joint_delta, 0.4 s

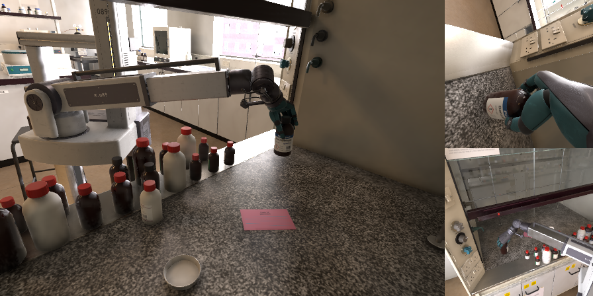R joints -81 99 227 33 -68 -89, 79 806 120, 17 40 -90, -92 39 0, 54, tips 16 12 123, 21 82 123, 4 81 123, -13 74 119, -28 76 108. Torso joints 592. Camera 884 568 410, -91 2 -41, 0 100 5

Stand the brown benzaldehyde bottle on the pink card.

R516512460319596780485t500523494i499479498m501494499r500498500l500500500
